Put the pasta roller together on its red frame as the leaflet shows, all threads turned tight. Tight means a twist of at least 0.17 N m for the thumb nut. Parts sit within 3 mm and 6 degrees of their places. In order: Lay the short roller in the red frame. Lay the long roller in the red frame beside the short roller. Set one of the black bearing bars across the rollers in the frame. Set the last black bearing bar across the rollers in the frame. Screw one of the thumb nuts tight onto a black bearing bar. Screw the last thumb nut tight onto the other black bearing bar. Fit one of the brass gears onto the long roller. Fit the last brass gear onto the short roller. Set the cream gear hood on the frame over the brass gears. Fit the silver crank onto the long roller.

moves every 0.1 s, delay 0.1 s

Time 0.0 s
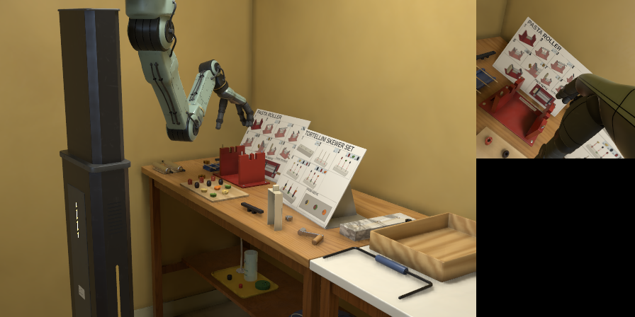C514 R496607846500600500581500559115t519487648i527625649m505626650r484626645e453594754

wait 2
Ri501500500m501500500r500488501
Ri502500500m502500500r500451492
Ri503500500m502500500r502430465
Rm502500500r503439437
Rr504471444
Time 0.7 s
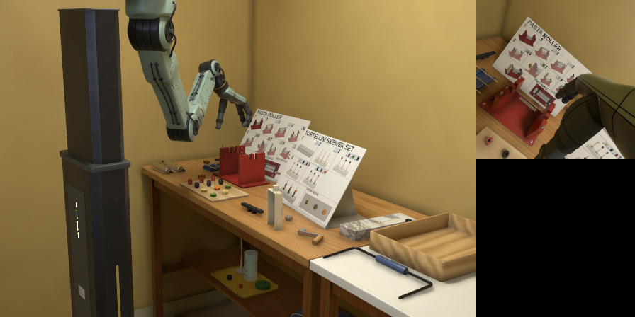C514 R496607846500600500581500559115t519487648i529625649m507626650r483578636e453594754

hold
Rr500500491
Ri500499500
R504504498500502500500t500504501i500494501m500496500
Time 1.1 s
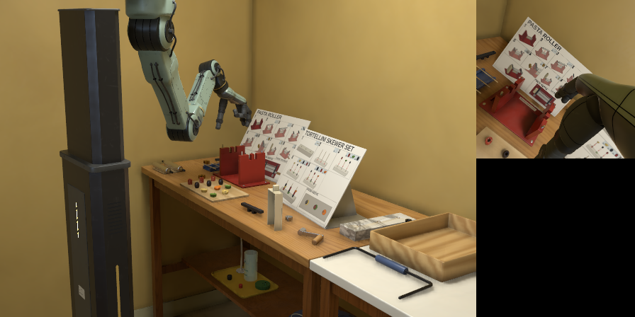C514 R496607846500600500581500559115t519487647i530625649m508626650r487549581e453594754

R511509494500505499500t500507501i500491501m500493500
R518515491500508499500t500510501i500489500m500490500
R523519489501510499500t500510500i500489500m500489500
R521517490501509499500t500510500i500490500m500489500
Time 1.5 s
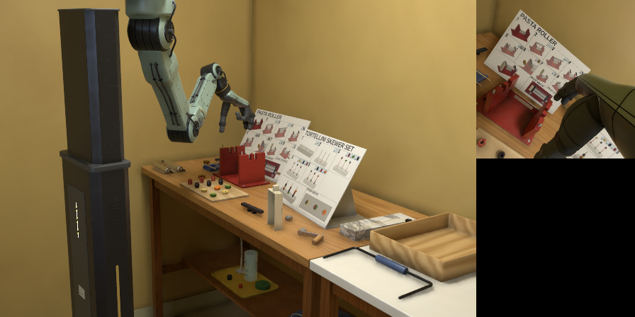C514 R501611844501600500585499553104t520494649i530615650m508619650r487548580e454595752

R516513492500507498500t500511500i500490500m500489500
R509508495500505499500t500511500i500489500m500489500
Rt500511500i501489500m500489500
Rt500511500i501489500m500489500
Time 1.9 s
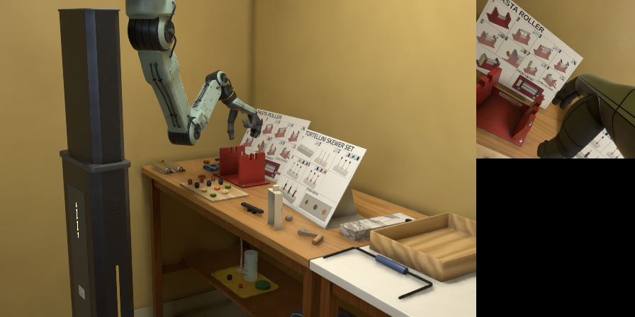C514 R508617841502600500590498543077t520507649i530602650m508605650r487548580e455596749

Rt500510500i500489500m500489500
Rt500510500i500489500m500489500
Rt500509500i500495500m500490500
Rt500508500i500496500m500495500
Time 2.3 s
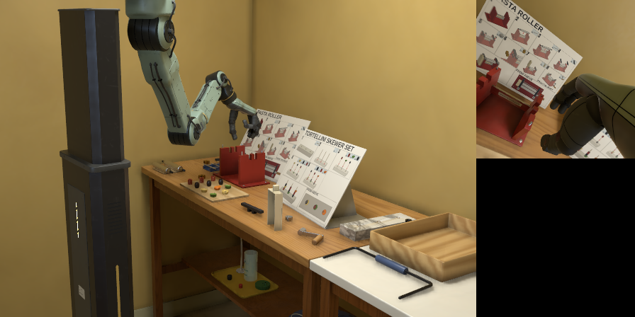C514 R508617840502600500590498543051t520520649i531588650m508591650r487548580e455596749

Rt500503500m500496500
Rt500503500 B499500501
Rt500504499i500497499m500496499r500500499 B496500506
Rt499500500i500500499m501500500 B491500514
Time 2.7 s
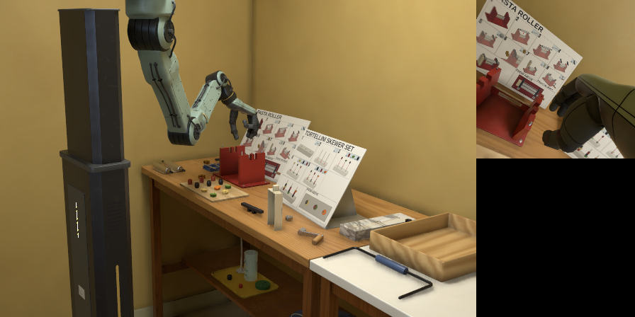C514 R508617841502600500590498543039t520526649i531584650m508585650r487548580e455596749

R499499499t500501500i500501500m500501500 B484500524
R497498499 B478499532
Ri500500501 B473499540
R497499500 B469499546
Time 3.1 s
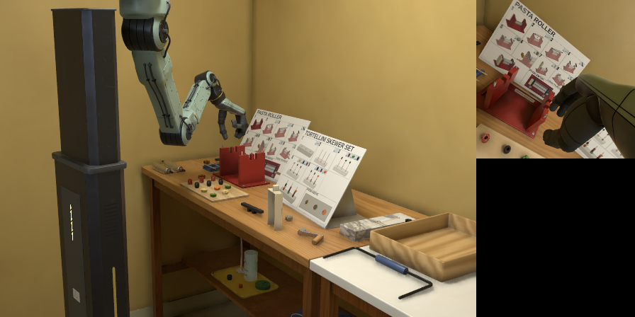C514 R492618842502600501587498549038t519528649i531585650m508584650r487548579e445596748

B465498552
B462498557
B460498559
B458498562
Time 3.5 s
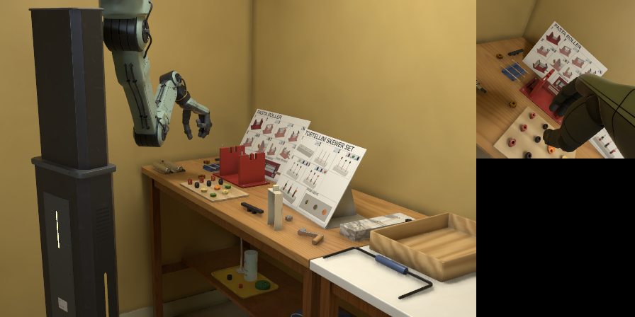C514 R454618842502600501578498562037t519528649i531584650m508585650r487548579e423596741

B457497564
B457497564
B458497561
B460498557
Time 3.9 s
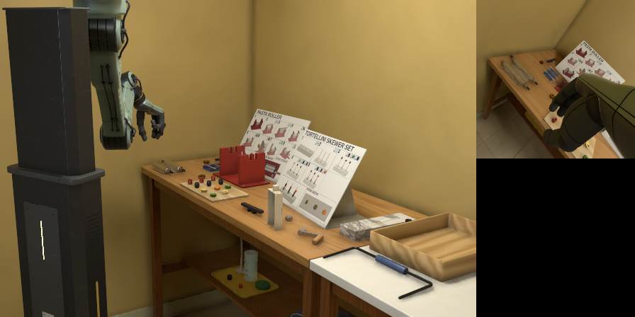C514 R407617833502600501564498577037t519528649i531584650m508585650r487548579e397596728

B463498553
B466498550
R501500501500499500500 B470498545
B475499536
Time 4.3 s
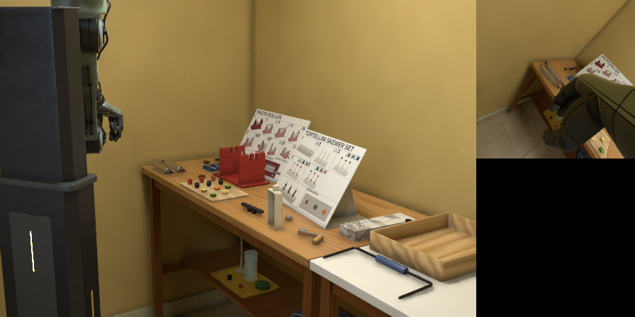C514 R370617817502600502550498586037t519528649i531584650m508585650r487548579e378596712

R501500501500500500500 B480499528
R503501501 B486499521
B492499513
R502501502
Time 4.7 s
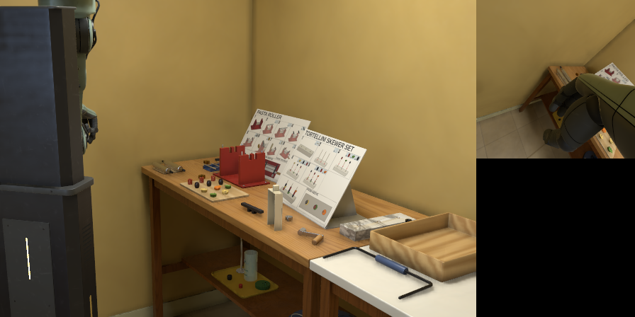C514 R350617806502600502541497591037t519528649i531584650m508585650r487548579e368596702

B505499501
B514499501
B523500502
B530500504
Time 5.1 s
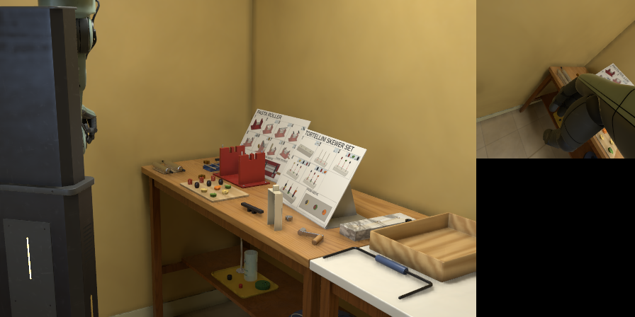C514 R351617807502600502541497591037t519528649i531584650m508585650r487548579e369597704

B537500504
B544500504
B550500503
B554500502
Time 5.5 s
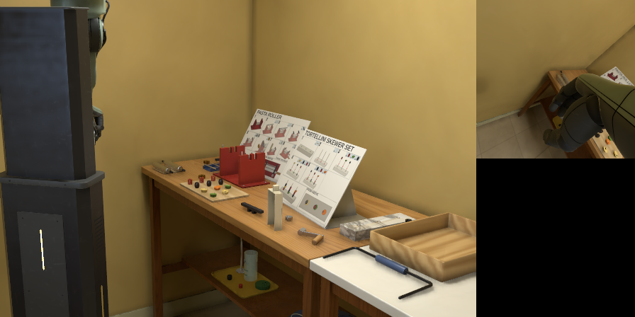C514 R354617823502600502541497591037t519528649i531584650m508585650r487548579e373597720

B557500502
B559500502
B560500502
B560500502
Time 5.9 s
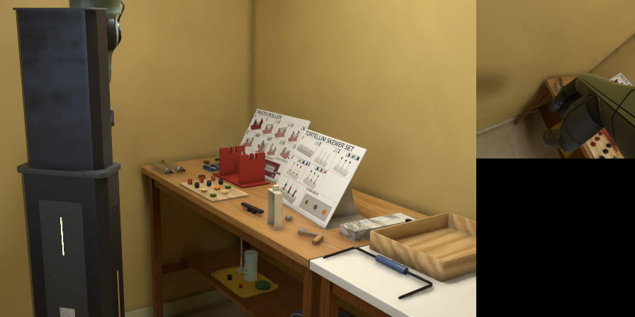C514 R360617848502600502541497591037t519528649i531584650m508585650r487548579e378596744

B559500501
B557500501
B553500501
B547500501
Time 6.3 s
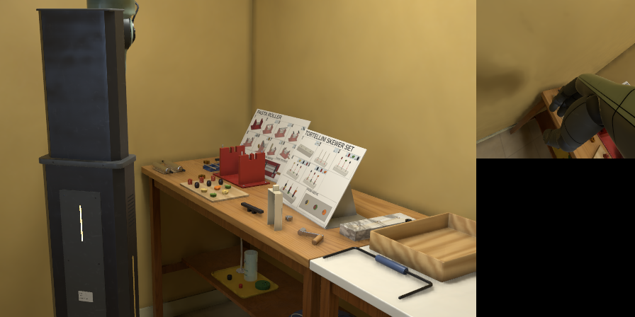C514 R366617874502600502541498591037t519528649i531584650m508585650r487548579e385596770

B542500501
B536501501
B528501501
B519500499
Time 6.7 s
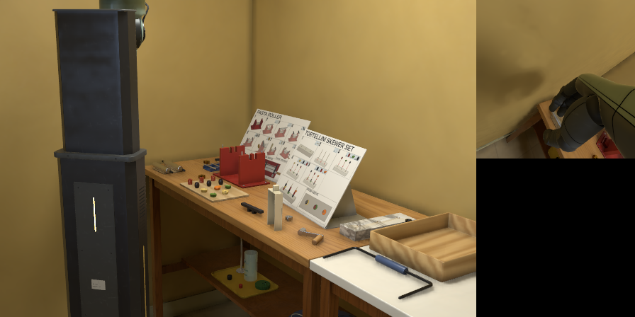C514 R370618893502600502540498591037t519528649i531584650m508585650r487548579e389596789

B511500498
hold
hold
hold
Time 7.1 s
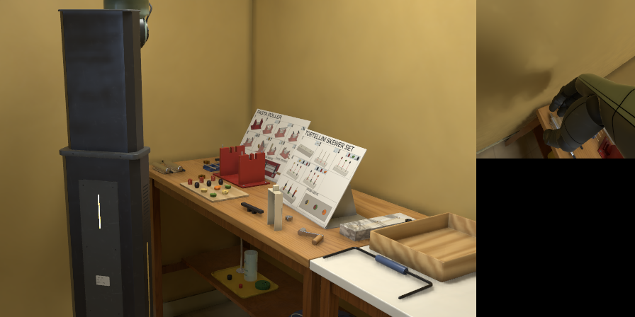C514 R371618898502600502540498592037t519528649i531584650m508585650r487548579e390596794

hold
hold
R507505502500503500500 B500500500
R515511504501506500500
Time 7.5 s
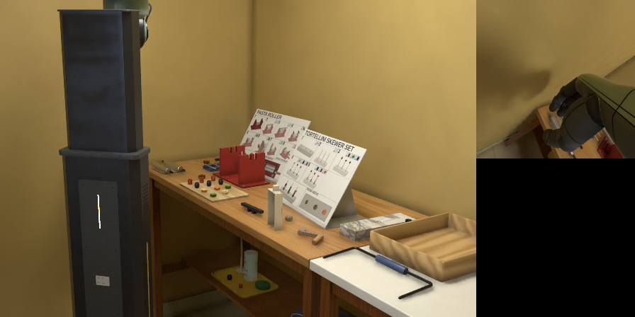C514 R371617898502600502540497591037t519528649i531584650m508585650r487548579e390596794

R524517506501509499500
R532523508501512499500
R537526510502514499500
R538527510502515499500
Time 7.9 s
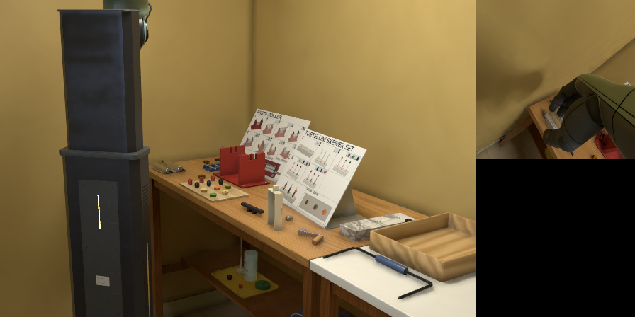C514 R382625900503600503552496585037t519528649i531584650m508585650r487548579e393597794

R538527509502515498500
R538527509502515498500
R537527509502515499500
R536526509502514499500
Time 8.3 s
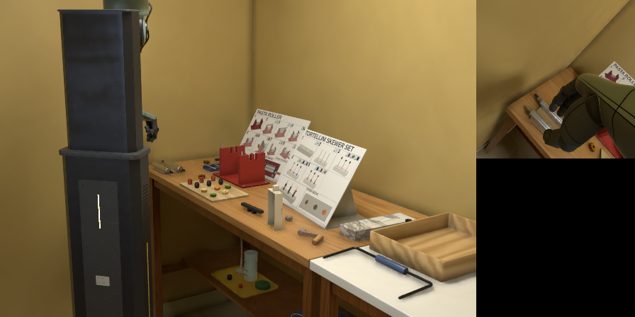C514 R399637905506600504571493571037t519528649i531584650m508585650r487548579e397597795

R531526509502512498500
R523525507502510498500
R512520503
R503514501501501500500
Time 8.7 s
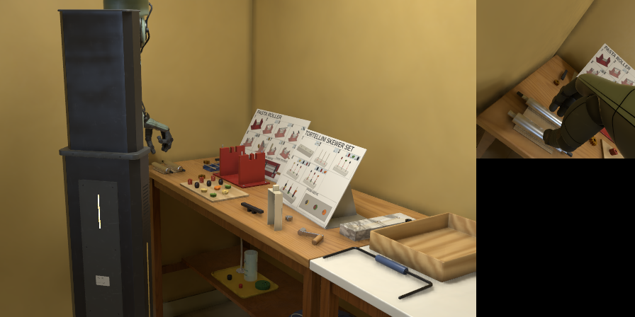C514 R413649908508600505583490556037t520528649i531584650m508585650r487548579e400594800

R500508499
R500503499
hold
hold
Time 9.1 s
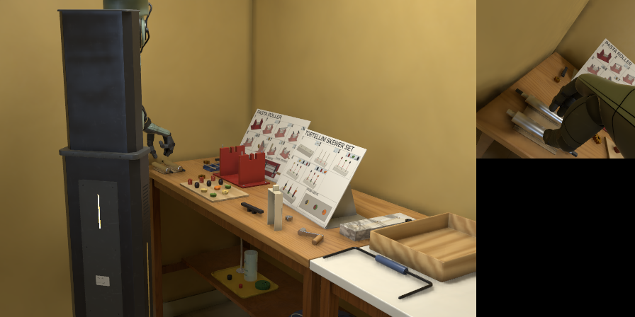C514 R414653908508599506583490555037t519528649i531584650m508585650r487548579e400594800

R500506500
R500513498
R500519498500500499500
R499523498
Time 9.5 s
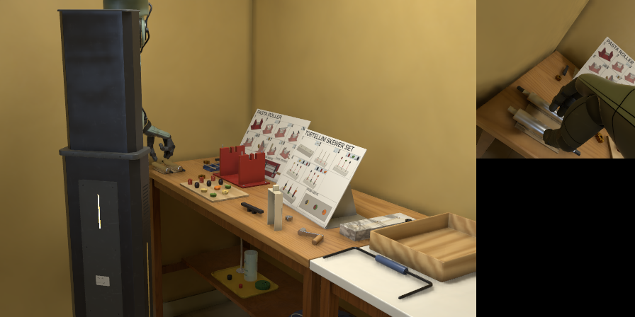C514 R414657908508599506583490555037t519528649i531584650m508585650r487548579e400594800

R499521499
R500517499
R500513500
R500509500
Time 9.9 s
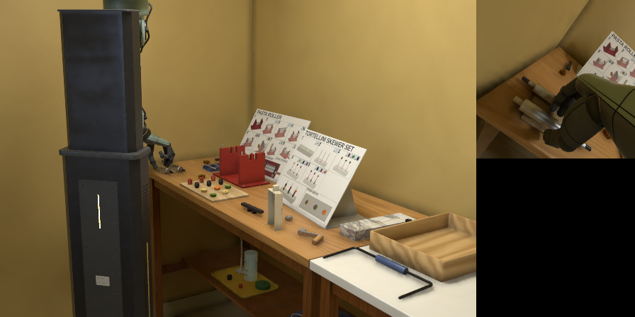C514 R414666907509599506583489555037t519528649i531584650m508585650r487548579e400594801

R500504500
R500501500
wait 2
Rt500503500i500495500m500497500
Rt500505500i500494500m500495500
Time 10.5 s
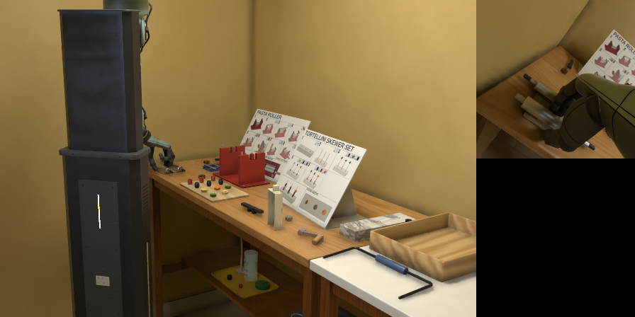C514 R414668908509599506583489555037t519528649i531584650m508585650r487548579e400593802

Ri500494500
Rt500504500i500493500m500495500
Rt500504500i500494500m500495500
Rt500504500i500498499m500495500
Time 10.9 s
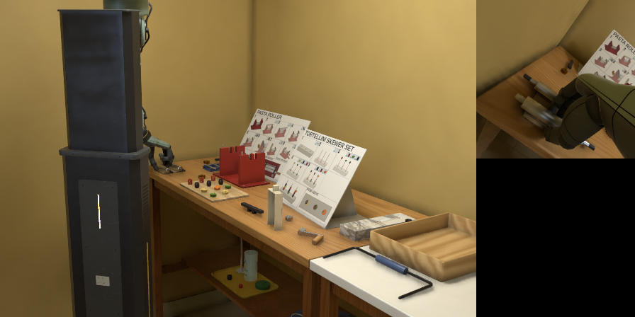C514 R414668908509599506583489555025t520534649i531577651m508579650r487548579e400593802

Rt500504500m500495500
Rt500506498i499493498m500497498
Rt502520494i498486497m500491496r500500497
Rt503532488i497479494m499485493r500500496
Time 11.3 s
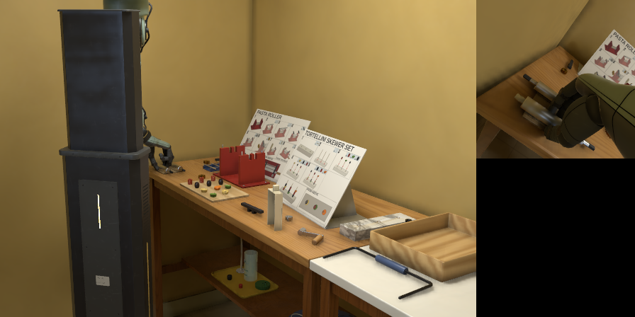C514 R414668908509599506583489555022t520535649i531576650m508576650r487548579e400593802

R500495500t504536485i497479492m499483492
R500487499t504536485i496478492m499483492r500500497
R503478499499497499500r500500497
R508471498497492498500r500500497
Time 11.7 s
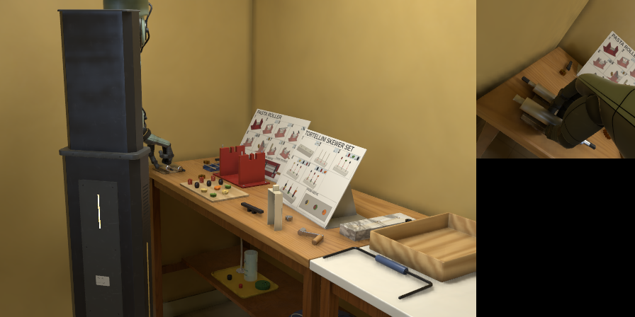C514 R414664907509599506583489555018t519537648i531574650m508575649r487548575e400594801

R513473497495487496500r500500497
R517482495493484495500r500501497
R518490495492482495500
R518494495492481494500r500501497
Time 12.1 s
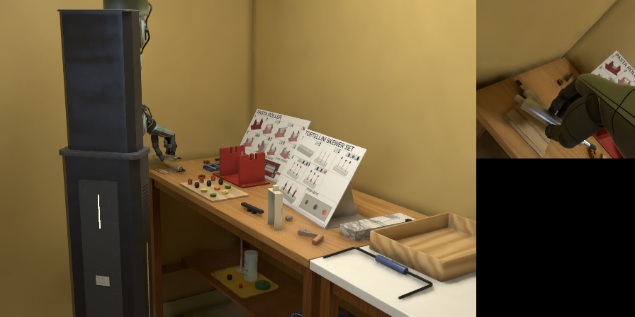C514 R420654905515599499568490572018t519537648i530574651m508575649r487549571e403597796

R519495495492481494500
R520494494492481494500
R520492493493481495500r499502499
R520491492493481495500
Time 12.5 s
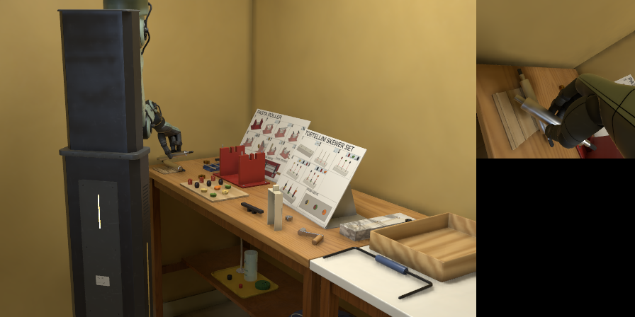C514 R429652903525597493543496590018t519537648i530574651m508575649r487550568e408600792

R522490491492481494500
R523488491492481494500
R523485491492481495500
R525483490492480495500
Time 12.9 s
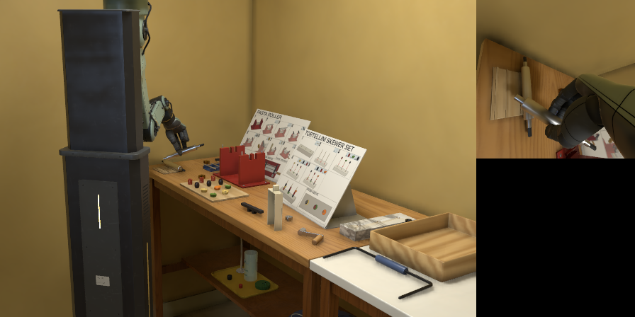C514 R439647899535593490515504599018t519537648i530574651m508575649r486552568e413602789

R526481489492480495500
R526480488492481495500
R527479488492481495500
R527480487491481495500
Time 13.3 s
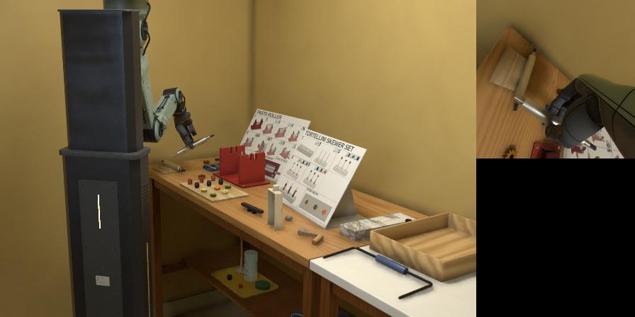C514 R451639893545589492485516598018t519537648i530574651m508575649r486552568e418602788

R527480487491481495500
R528479488492481494500
R528480488492482494500
R527481488492482495500
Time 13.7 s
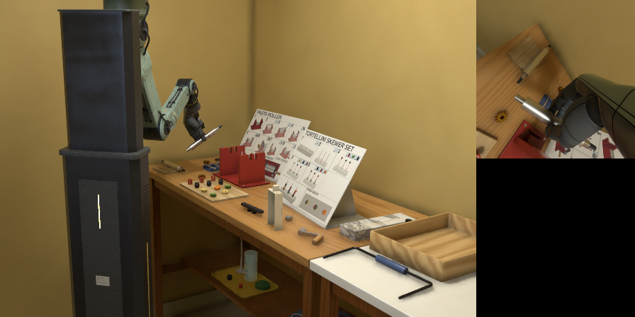C514 R464630888554584496459530586018t519537648i530574651m508575649r486552568e424600789

R527482488492481495500
R527482488491481495500
R527483488491481495500
R526485488492481495500
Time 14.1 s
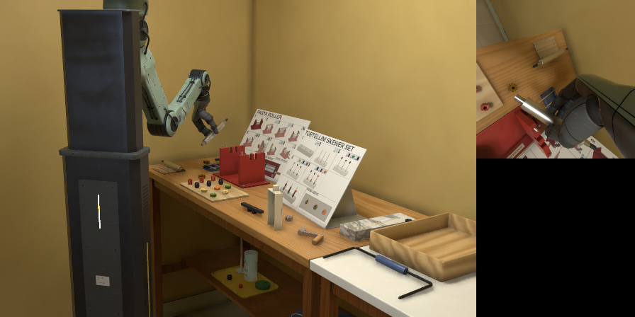C514 R475623883560580502441542569018t519537648i530574651m508575649r486552568e431597792

R525488489492481495500
R524491489491481495500
R524494490491481495500
R523498491492482494500
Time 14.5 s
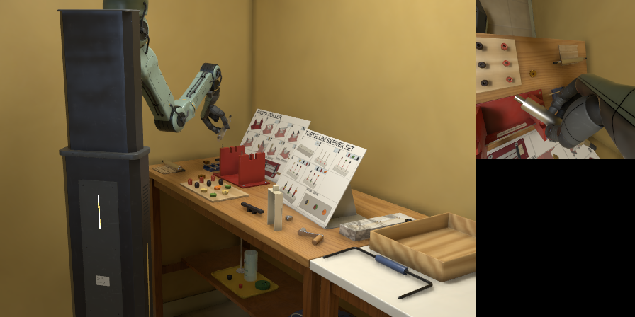C514 R488617878564576512427555539018t519537648i530574651m508575649r486552568e438593795

R521502493492482494500
R519506493492481495500
R519509494492481495500
R518512495492481494500
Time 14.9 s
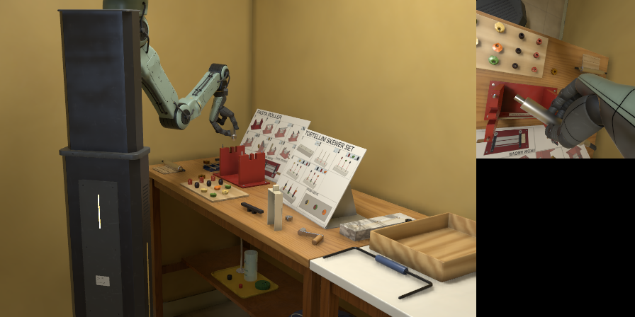C514 R497619875565573522424564510018t519537648i530574651m508575649r486552568e442591797

R517514495492481494500
R517516495492482495500
R516518496492482495500
R515519495493483495500
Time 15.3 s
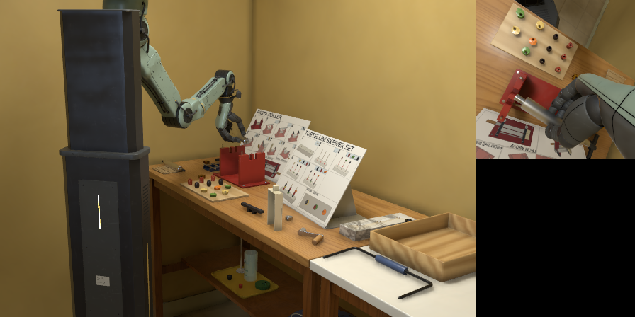C514 R505626873563571532431570480018t519537648i530574651m508575649r486552568e445590797

R511519496495487496500
R505518498497493498500
R501513499
hold
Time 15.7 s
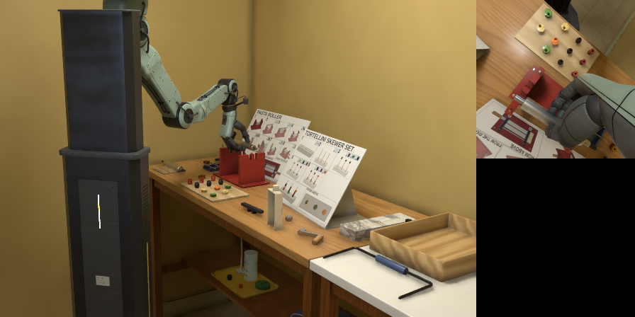C514 R509634872560571537439570464018t519537648i530574651m508575649r486552568e445590796

R499500500
hold
hold
R500503499499501499500
R500507498498502499500
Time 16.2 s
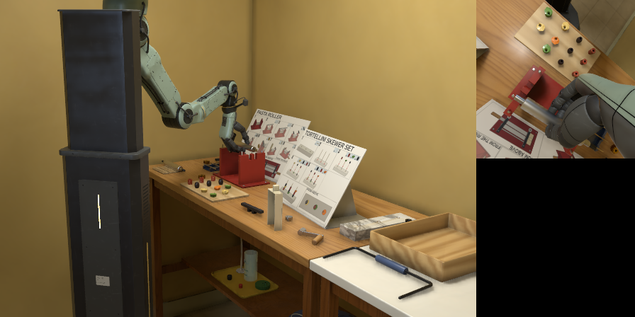C514 R509635872560571537439571464018t519537648i530574651m508575649r486552568e445590796

R499510498499502499500
R499512499
R499513499
R500511500
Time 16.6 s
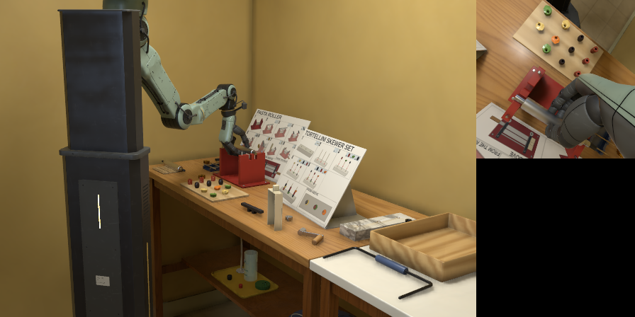C514 R509640871562571534439571464018t519537648i530574651m508575649r486552568e444591796

R500509500
R500505500
R500502500
hold
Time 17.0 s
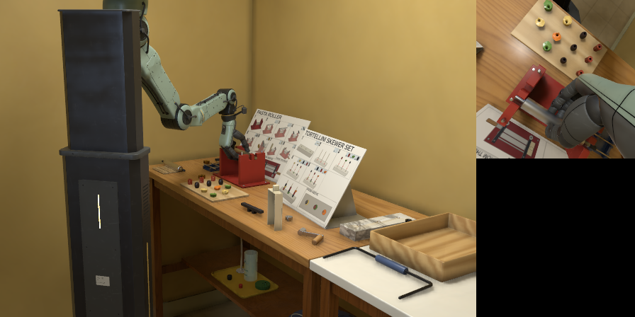C514 R509644872562571534439571464018t519537648i530574651m508575649r486552568e444591795

hold
R500500500t502519495i499489497m500491497
Rt501500500i500499500m500499500
Rt500499500i500501500m500501500
hold
Rt500500499i499501499m500501499
hold
Rt500496500i499505500m500505500r500500501
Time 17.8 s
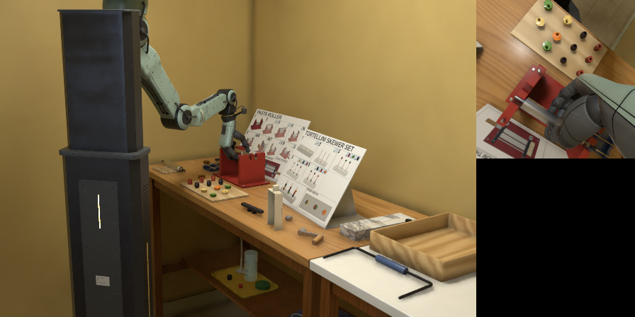C514 R509644872562571534439571465023t519534648i530577651m508577649r486552568e444591795

Rt500495500i500507499m500507500r500498505
Ri501505500m500505501r501497508
Rt500499500i501501499m500501500r501497508
R498497498i501499500m500498500r500499506
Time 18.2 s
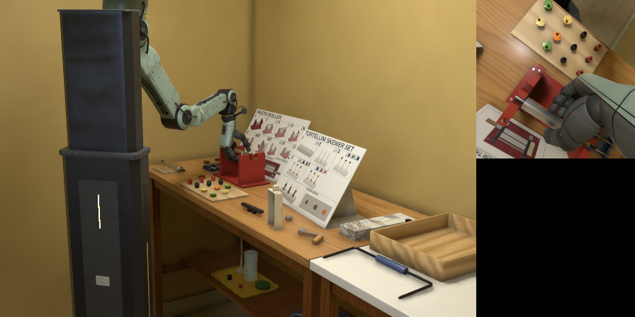C514 R509644872562571534439571465034t519530648i530583650m508583650r486549574e444591795

R494492496r500500504
R490486495
R487481493
R487480493r500500501
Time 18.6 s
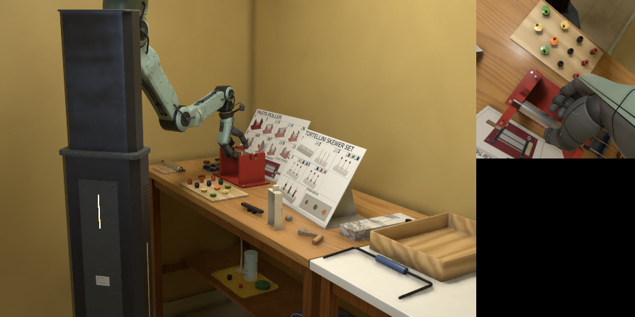C514 R506640870562571535439571465032t519531648i530582650m508581649r487549579e443593794

R490485494
R494492496
R498497499
hold
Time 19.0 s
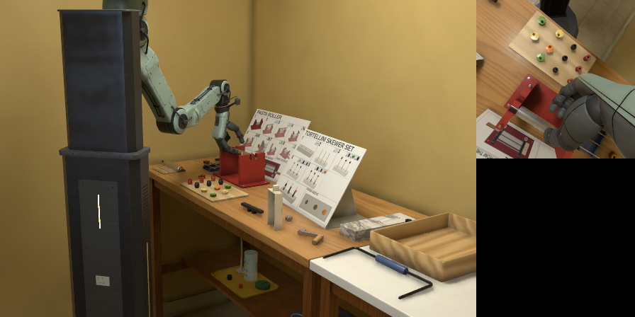C514 R502634867562570535439571465032t519531648i530582650m508581649r487549580e440595792

hold
hold
R497497499501504501500t500497500i500503500m500503500
R493494497503509503500
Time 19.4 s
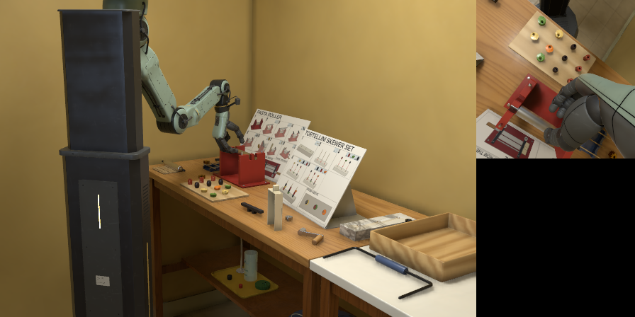C514 R502634868562571534439571464032t519531648i530582650m508581649r487549580e440594792

R488491495506516505500
R484488494508522506500
R482487493509524506500
R482488494509525506500
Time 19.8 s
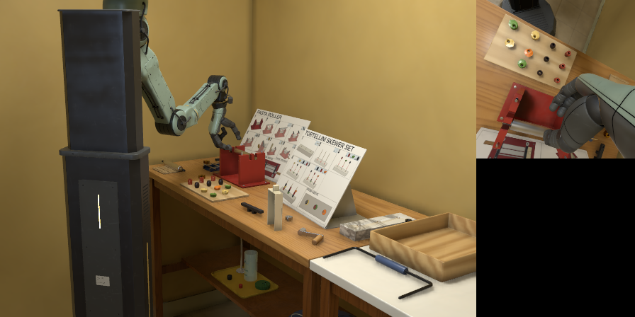C514 R496629865565572524427568491037t519528648i530584650m508584649r487549580e439596791

R481490498509525507500
R479494502509525507500
R478498506509525506500
R477502511509526506500
